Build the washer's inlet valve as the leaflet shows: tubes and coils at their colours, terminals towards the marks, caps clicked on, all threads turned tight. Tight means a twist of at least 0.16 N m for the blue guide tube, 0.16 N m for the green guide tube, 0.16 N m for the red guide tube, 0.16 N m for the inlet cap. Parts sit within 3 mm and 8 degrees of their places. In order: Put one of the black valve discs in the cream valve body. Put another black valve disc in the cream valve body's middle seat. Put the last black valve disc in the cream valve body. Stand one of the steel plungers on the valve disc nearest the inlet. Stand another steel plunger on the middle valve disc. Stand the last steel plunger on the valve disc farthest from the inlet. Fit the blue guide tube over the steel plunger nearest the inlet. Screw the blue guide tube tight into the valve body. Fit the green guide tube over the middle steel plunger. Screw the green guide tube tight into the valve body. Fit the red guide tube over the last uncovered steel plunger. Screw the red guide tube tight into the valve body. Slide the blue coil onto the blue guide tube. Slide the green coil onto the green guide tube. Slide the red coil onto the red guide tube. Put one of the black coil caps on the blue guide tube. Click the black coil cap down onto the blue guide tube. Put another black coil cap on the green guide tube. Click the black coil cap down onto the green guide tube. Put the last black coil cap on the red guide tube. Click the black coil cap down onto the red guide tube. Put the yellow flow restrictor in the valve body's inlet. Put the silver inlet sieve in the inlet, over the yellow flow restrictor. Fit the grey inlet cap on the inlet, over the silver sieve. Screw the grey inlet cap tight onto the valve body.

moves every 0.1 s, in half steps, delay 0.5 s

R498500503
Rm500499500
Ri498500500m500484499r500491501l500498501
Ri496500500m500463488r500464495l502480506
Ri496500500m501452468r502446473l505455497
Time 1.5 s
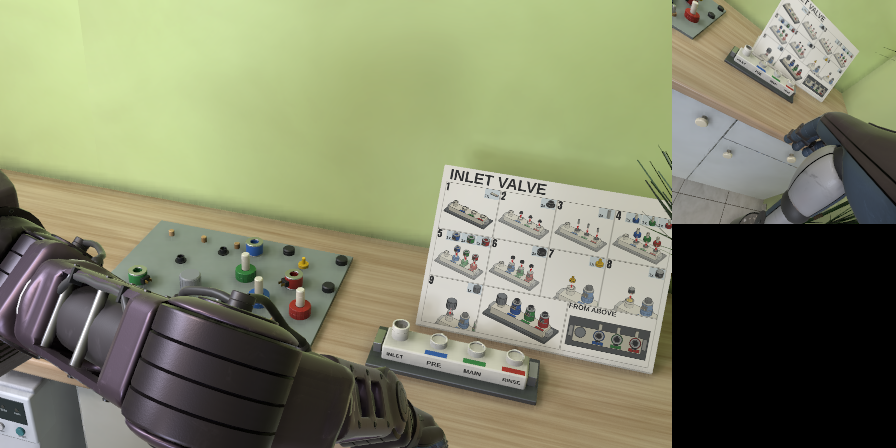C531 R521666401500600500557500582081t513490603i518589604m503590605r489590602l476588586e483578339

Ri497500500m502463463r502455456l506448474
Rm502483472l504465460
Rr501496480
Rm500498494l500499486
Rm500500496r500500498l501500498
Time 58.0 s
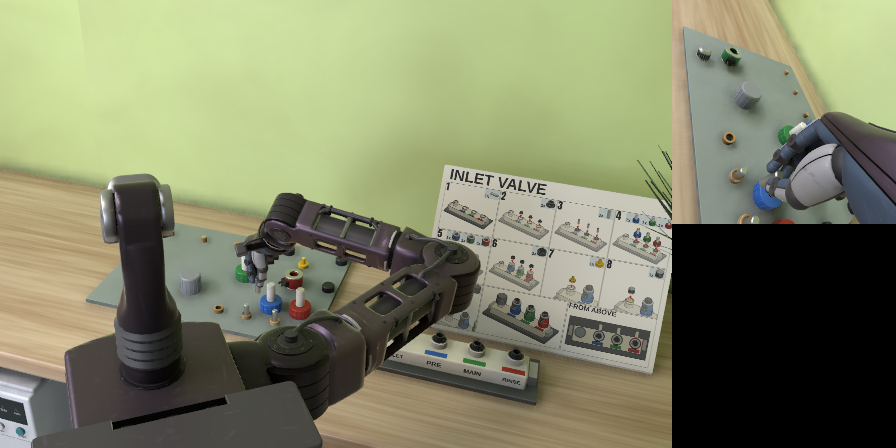C531 R474694530499600500456499590003t513530604i520545606m506546606r492535551l482534546e546656479

R603490471498506499500e535502411
R604492472498508499500e527506416
R602494472500508500500e520506418
R602498472500506500500e515504422
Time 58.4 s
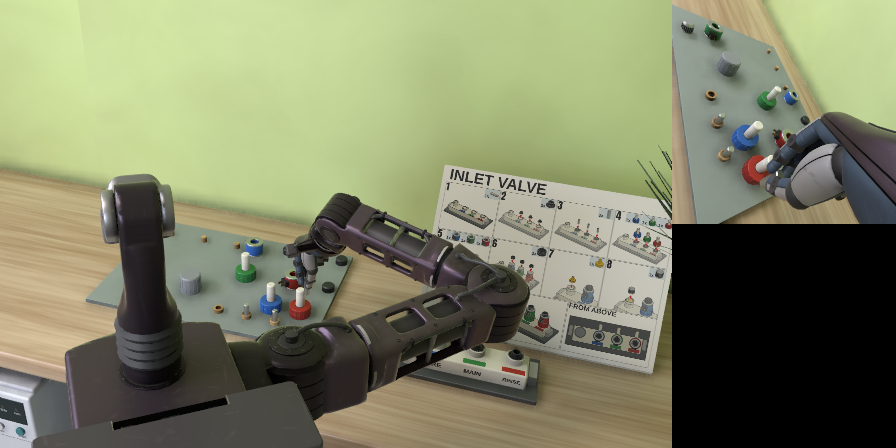C531 R496690524500600501461499592002t513531604i520545606m505546605r492535550l482534546e559654462

R600502471500506500500e509506430
R599506473498506499500
R586510476498506499500
R573514481498506499500
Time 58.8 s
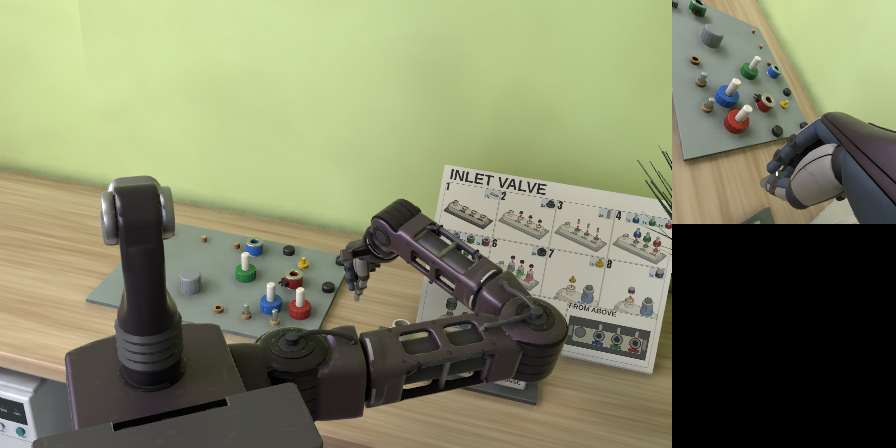C531 R518688518500600500465500594002t513531604i520545606m505546605r492535550l482534545e566654443

R547522487
R527528493501502498500
R510526497501502498500
R501520498
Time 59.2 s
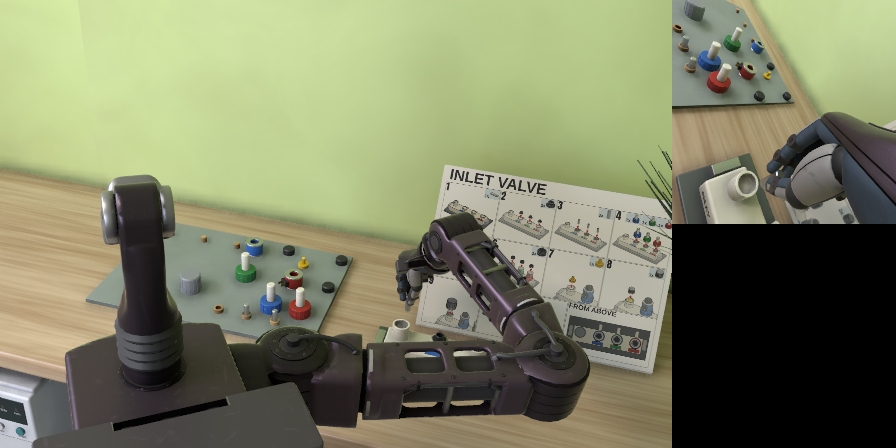C531 R539688512499600500469499595002t513531604i520545606m505546605r492535550l482534545e568655428

R497514500
R497510500
Rt499505499i499496499
hold
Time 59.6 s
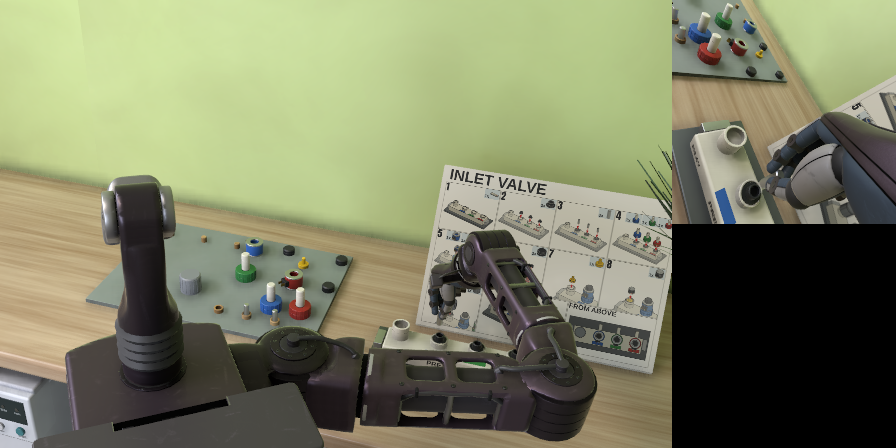C531 R551693509499600500472500596002t513531604i520545606m505546605r492535550l482534545e568656422

hold
hold
hold
hold
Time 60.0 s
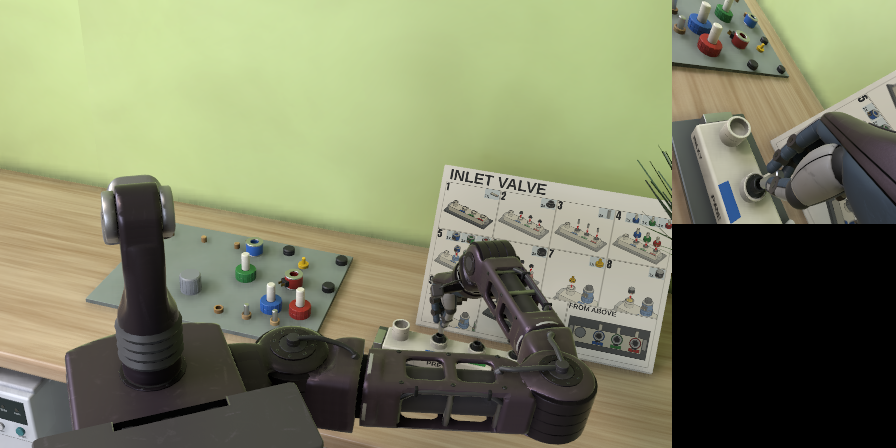C531 R551696509500600500472500596002t513531604i520545606m505546605r492535550l482534545e568656421

R496500502
hold
R496500502
hold
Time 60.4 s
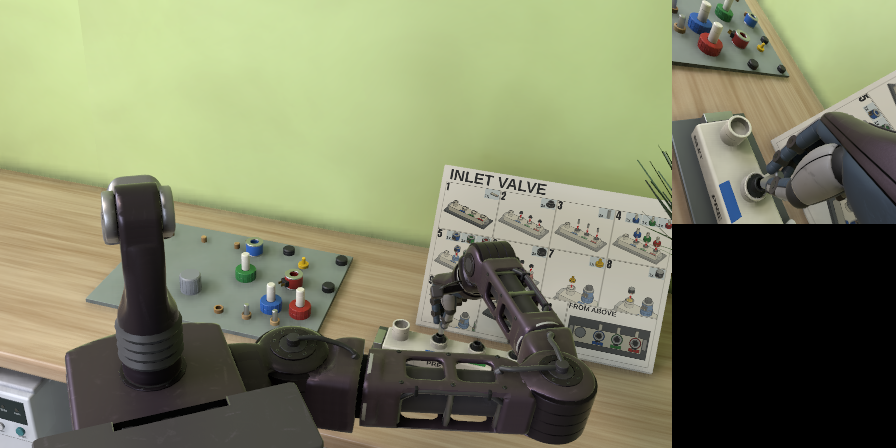C531 R551696509500600500472500596002t513531605i520544606m505546605r492535550l482534545e568656421

hold
R497500500
R497502500
R497504500
R497506500
R497506500
R497506500
R497506500
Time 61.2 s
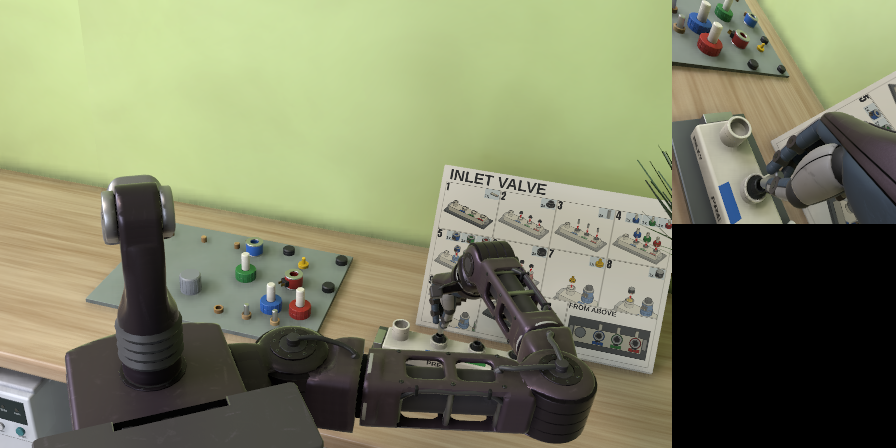C531 R551697509500600500472500596002t513531605i520544606m505546605r492535550l482534545e568656421

R497504500
R497502500
hold
hold
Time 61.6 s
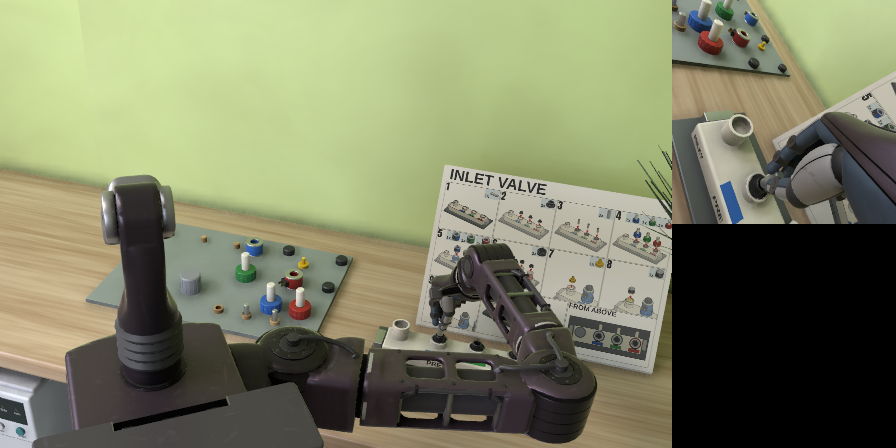C531 R551698509500600500472500596002t513531605i520544606m505546605r492535550l482534545e568656421

R497502500t500505499i499498499m500497499
R497504500t500502500i500499500m500499500
Rt500499500i500501500m500501500
R498500499500502500500t500497500i500503500m500503500
